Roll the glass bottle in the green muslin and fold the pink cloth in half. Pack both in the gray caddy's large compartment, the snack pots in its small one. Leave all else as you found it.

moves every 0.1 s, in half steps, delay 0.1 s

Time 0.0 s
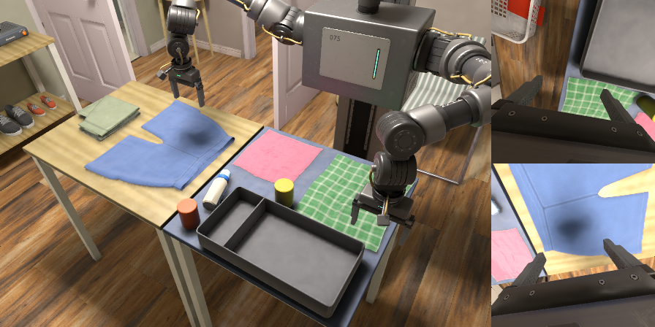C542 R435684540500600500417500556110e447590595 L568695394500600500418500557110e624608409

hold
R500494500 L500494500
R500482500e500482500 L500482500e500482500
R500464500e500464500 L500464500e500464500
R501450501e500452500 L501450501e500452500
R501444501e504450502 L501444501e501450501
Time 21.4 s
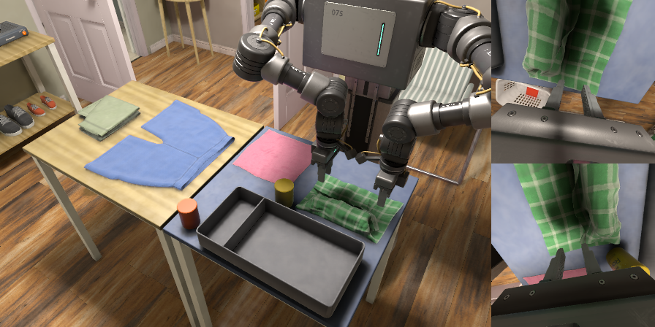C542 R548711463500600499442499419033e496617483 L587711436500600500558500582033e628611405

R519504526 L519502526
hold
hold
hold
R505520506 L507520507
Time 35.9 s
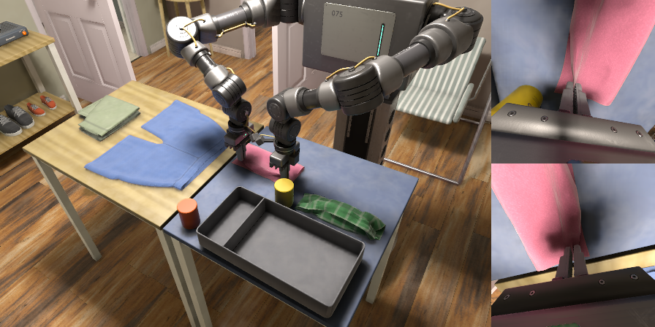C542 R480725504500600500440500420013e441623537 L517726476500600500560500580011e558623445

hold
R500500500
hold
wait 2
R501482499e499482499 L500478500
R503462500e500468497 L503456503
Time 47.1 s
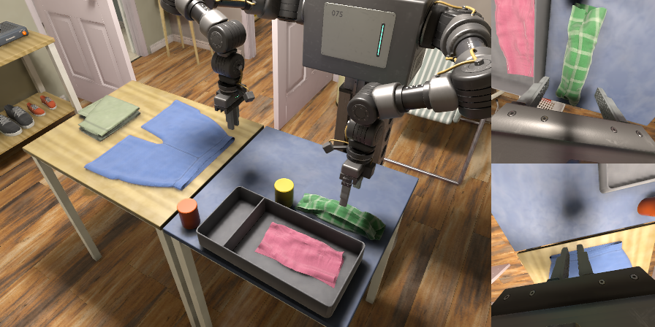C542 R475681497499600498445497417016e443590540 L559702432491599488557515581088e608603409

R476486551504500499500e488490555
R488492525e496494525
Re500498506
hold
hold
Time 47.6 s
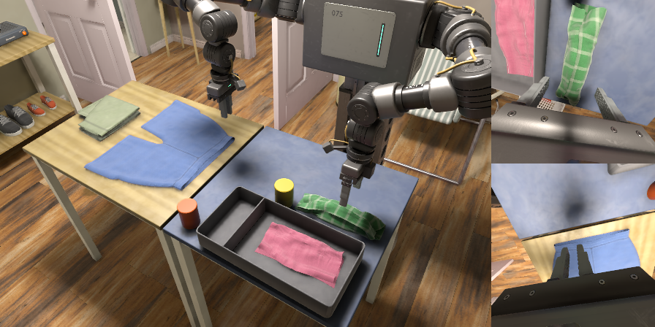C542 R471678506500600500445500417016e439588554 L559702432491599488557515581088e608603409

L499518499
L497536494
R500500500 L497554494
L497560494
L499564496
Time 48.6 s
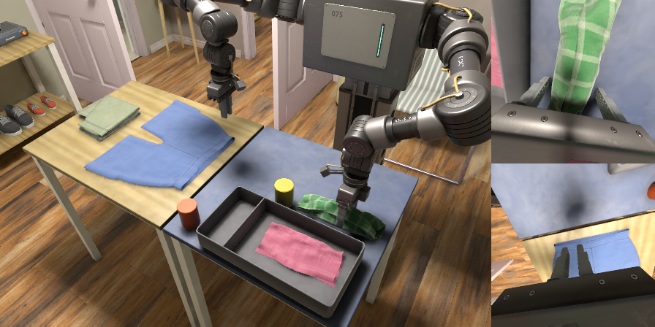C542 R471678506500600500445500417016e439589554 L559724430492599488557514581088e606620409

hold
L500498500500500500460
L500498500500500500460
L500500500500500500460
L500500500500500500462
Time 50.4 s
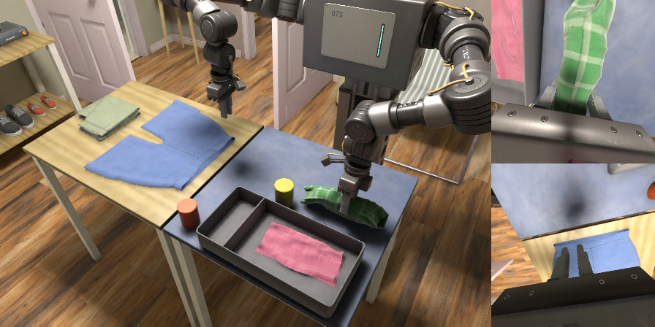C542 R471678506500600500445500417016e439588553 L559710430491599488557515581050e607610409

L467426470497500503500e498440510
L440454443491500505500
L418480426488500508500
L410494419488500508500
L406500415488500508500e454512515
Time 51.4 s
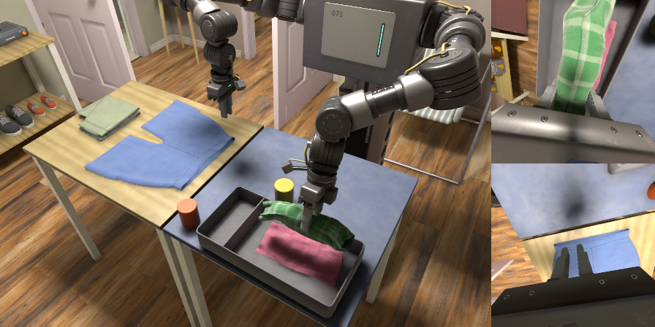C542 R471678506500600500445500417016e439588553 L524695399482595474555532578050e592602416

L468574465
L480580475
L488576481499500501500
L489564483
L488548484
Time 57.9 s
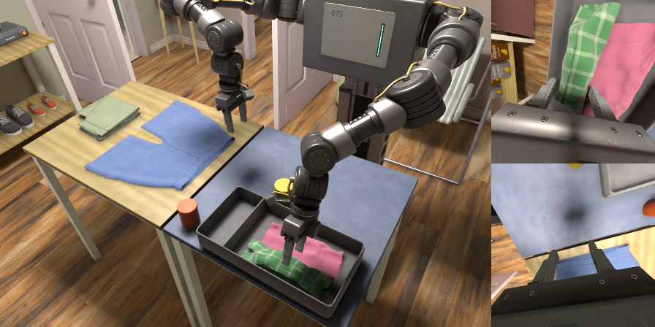C542 R482683493507600493439499421065e441592544 L515707388480594471554535576063e582616421

R575530407487512485500 L596456540510500493500e581448458
R576528409487512485500 L604464543512500492500e585456463
R576530409485512484500 L610466543513500491500e585460468
R575530407485512484500 L608464545513500491500e583458475
R571530411487512485500 L607468546513500491500
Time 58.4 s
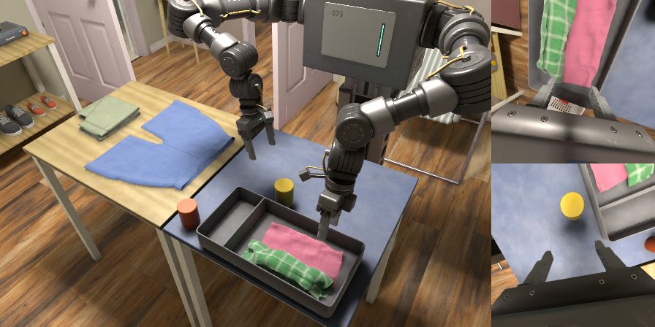C542 R501691469519596481431499428080e447601525 L540696398485597480556525579063e603602411

R568526417488512487500 L610468546513500491500
R554520435489510488500e532532458 L610466543513500491500
R538514452490508492500e521522473 L608466545513500491500e588470493
R517506477 L608466547513500491500e582468498
L607464546513500491500
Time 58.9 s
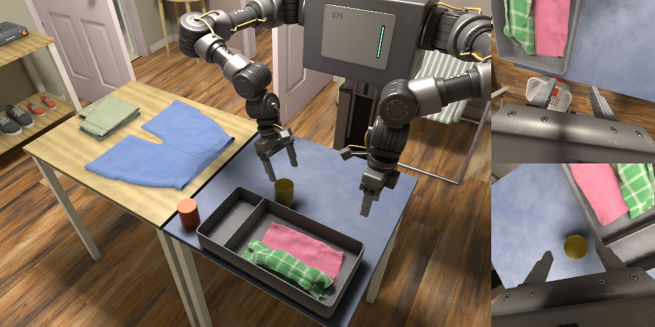C542 R515697452526592471425500434080e455611512 L568687410492599490557513581063e626594408

L607468546513500491500
R500500500 L601468543513500491500
L582476533509500492500
L557484524507498493500
L529490514
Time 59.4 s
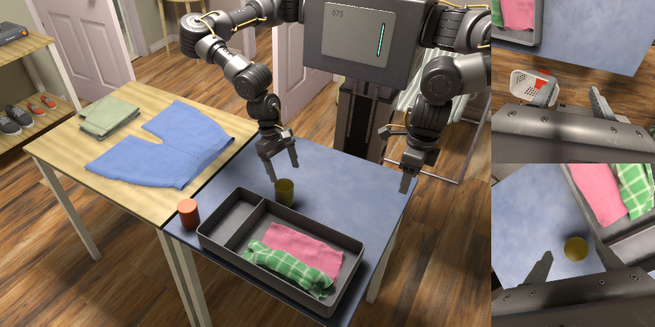C542 R516697451526592470425500434080e455612512 L592679420499600498558502581063e647588409

L508496506
L501500501
hold
hold
hold
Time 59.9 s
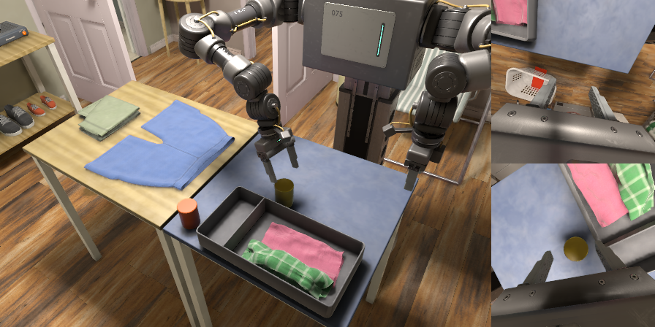C542 R515697452526592470425500434080e455612512 L595678421500600500557500582063e650588409

R499518501
R499540501
R499558501
R499564501
R499560501
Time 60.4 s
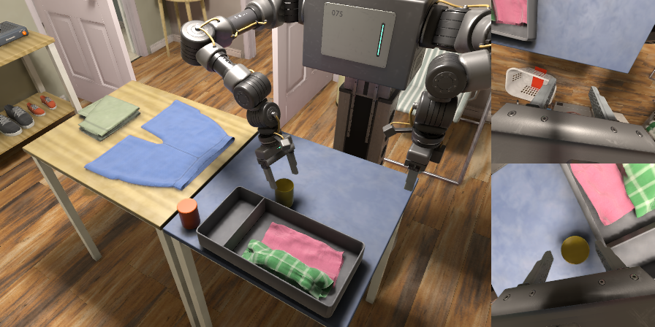C542 R515706452526592471425500434080e456617512 L595678421500600500557500582063e650588409

R499546501
R499526501
hold
hold
R501500501500500500477
hold
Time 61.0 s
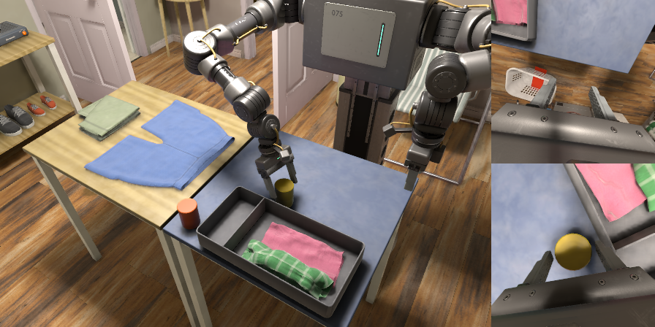C542 R515714452526592470425500434080e456625512 L595678421500600500557500582063e650588409

R500500500
hold
hold
hold
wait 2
R500478500e499478499
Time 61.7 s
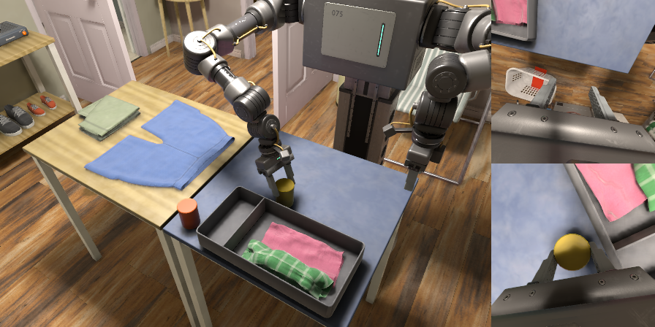C542 R515714452526592470425500434059e456625512 L595678421500600500557500582063e650588409

R500452500e497462500
R500424500e493442501
R497414500e494436505 Le500496503
R482418489
R457430471
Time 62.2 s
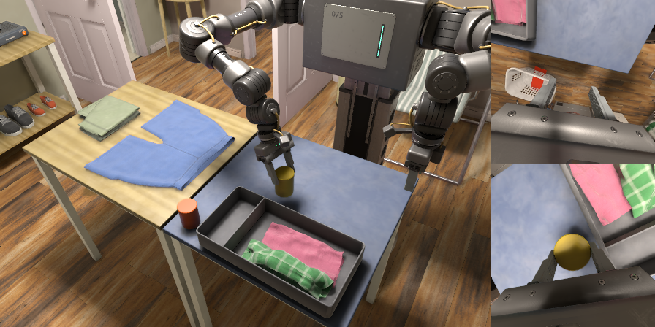C542 R514698452526592470425500434059e455615512 L595678421500600500557500582063e650588410

R430466456
R411486441
R402500435e504496496 L499500499
R401500433e512494486
R402498435e519498477
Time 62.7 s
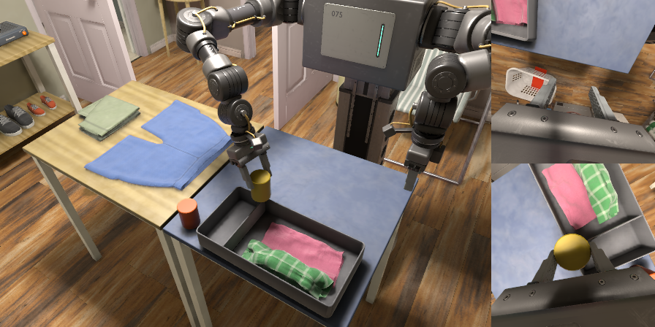C542 R494692438526592471425500434059e454608514 L595679421500600500557500582063e650587410

R404498436e525504469
R409510442e534512461
R420524448
R451550467
R479572486
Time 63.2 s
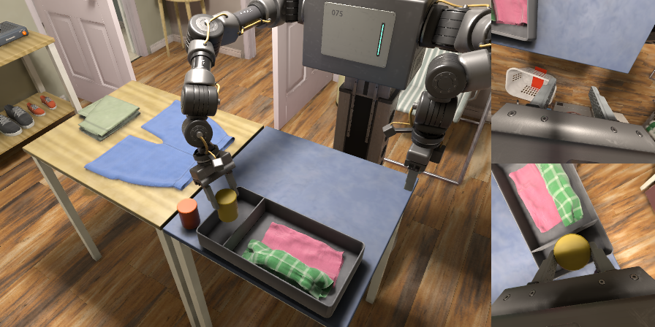C542 R471695423526592471425500434059e462610505 L595678421500600500557500582063e650587410

R497580500
R501570501
R501550501
R501532501500500500514
R500514500
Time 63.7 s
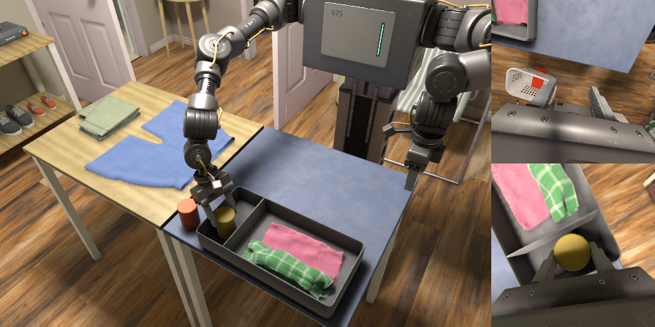C542 R470712422526592471425500434059e467623501 L595678421500600500557500582063e650587410

hold
hold
hold
R500500500
hold
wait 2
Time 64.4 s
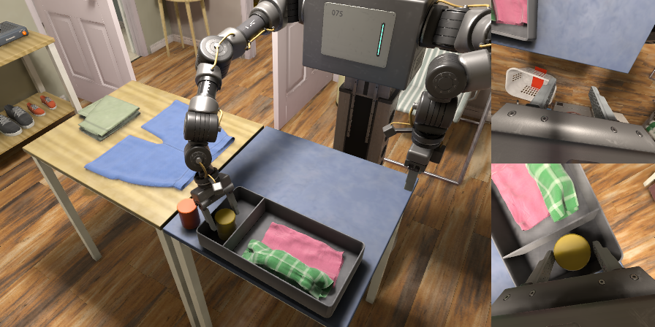C542 R470713422526592471425500434073e467624500 L595678421500600500557500582063e650587410

R497482506
R492462510500500500508
R481442515500502500500
R469436520500506500500
R442448529500516500500
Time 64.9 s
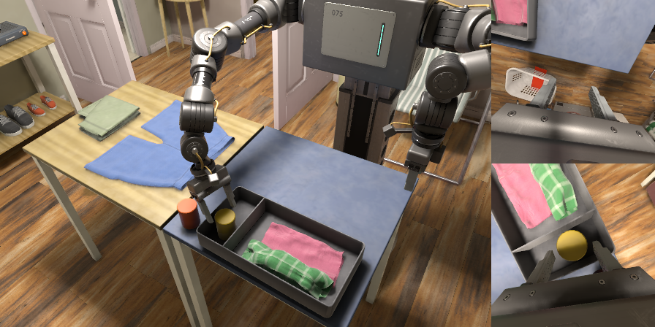C542 R467704424526592470424500435073e464620503 L595678421500600500557500582063e650587410

R415470537500524500500
R405484538500528500500e460486545
R409488537500526500500
R432490529500520500500
R455492519500514500500
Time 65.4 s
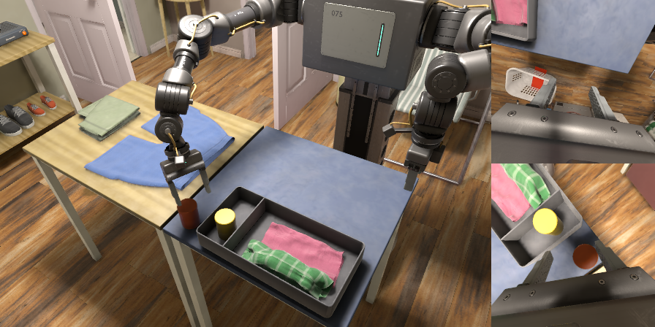C542 R446698433519592465412500452081e454614514 L595678421500600500557500582063e650587410

R478496509
hold
R499500501
hold
R500500500
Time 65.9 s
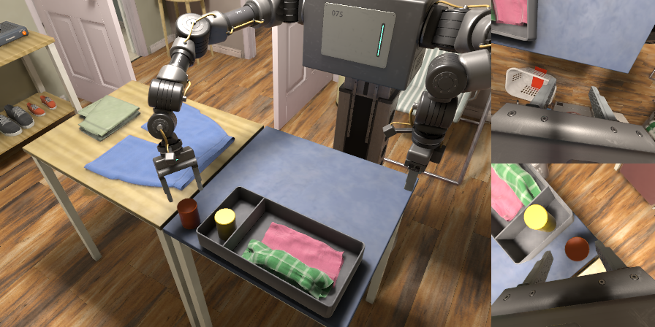C542 R442697435517592465410500456081e452614517 L595678421500600500557500582063e650587410

hold
R500510500
R499528501
R499548501
R497562500
R496564501
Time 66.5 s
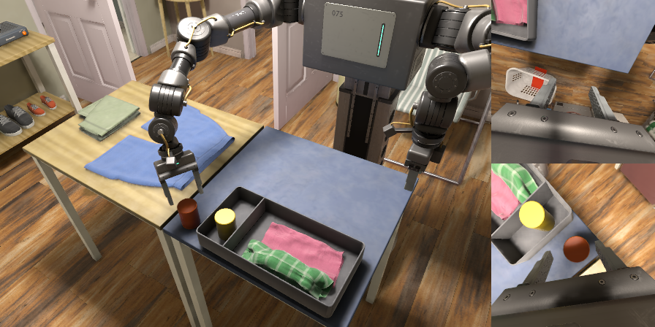C542 R442702435517592465410500456081e452617516 L595678421500600500557500582063e650587410

R496556501
R499538501
R500516500
hold
hold
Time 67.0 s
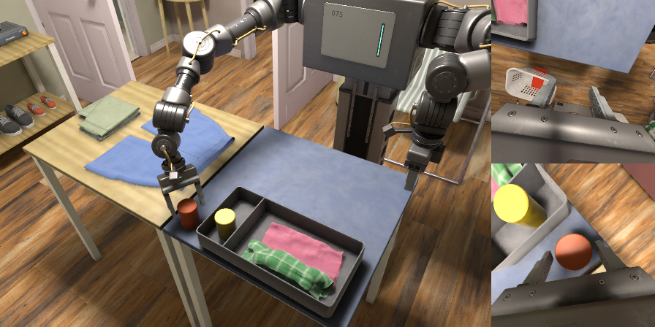C542 R441714435517592465410500456081e455626513 L595678421500600500557500582063e650587410

R500500500500500500476
R500500500
hold
hold
hold
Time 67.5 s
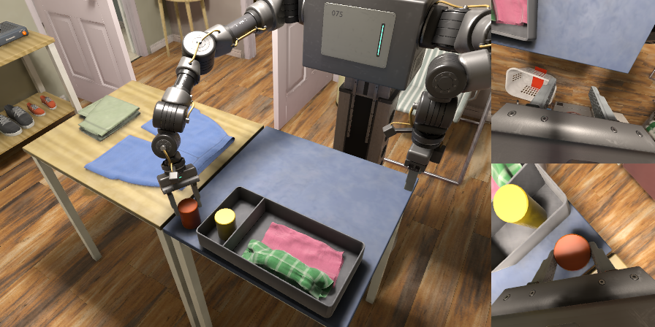C542 R441714435517592465410500456059e455626513 L595678421500600500557500582063e650587410

hold
R500500500500500500497
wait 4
R500478500
R499452501
R500424500
R503412503e484436515
R504404502e487430515
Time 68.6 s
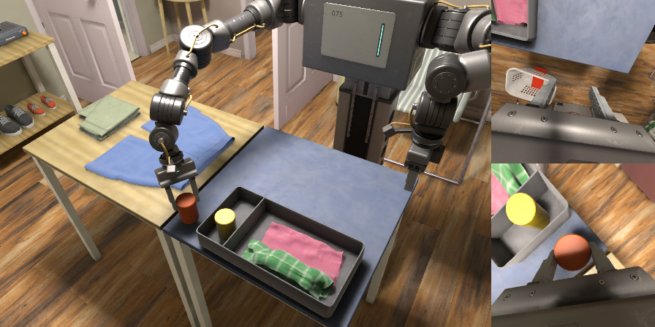C542 R441706435517592465410500456059e453620515 L595678421500600500557500582063e650587410

R514408501
R549436504
R586468508
R610490511
R617496510
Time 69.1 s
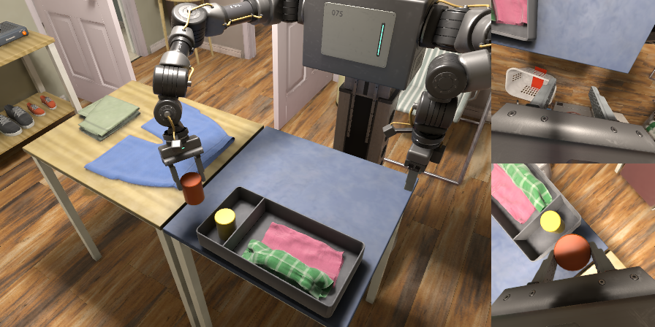C542 R451687436517592465410500456059e449607521 L595678421500600500557500582063e650587410

R618500511e501494499
R613504511
R585526507
R552556504
R521578502
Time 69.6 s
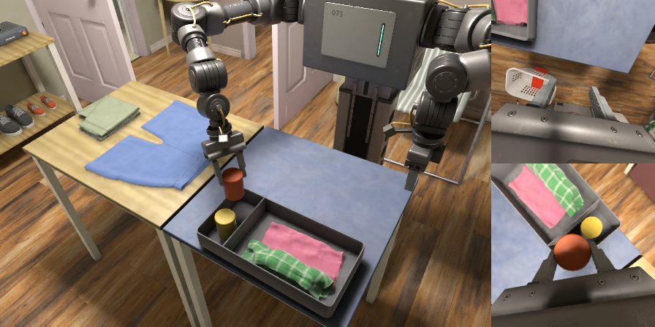C542 R479689438517592465410499456059e450608520 L595678421500600500557500582063e650587410

R506584503
R499578501
R500564500
R501546501e506528492
R501530501500500500515e504514496
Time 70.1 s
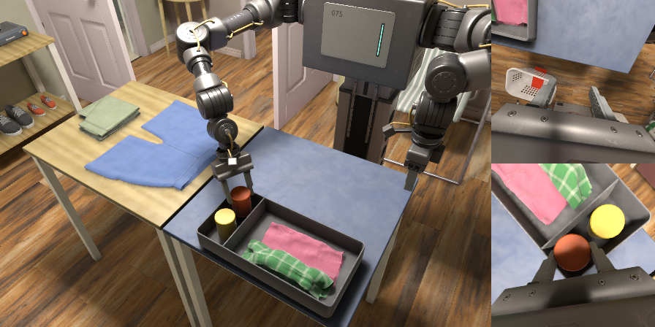C542 R481709439517592465410500456059e451621517 L595678421500600500557500582063e650587410

R500514500
hold
hold
hold
hold
R497478506
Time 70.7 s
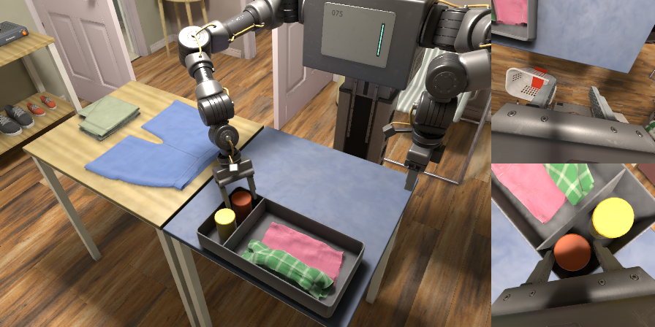C542 R482713439517592465410500456074e452623517 L595678421500600500557500582063e650587410

R494454511
R485428519
R479414525
R463412531e474438543
R453418535e477438546
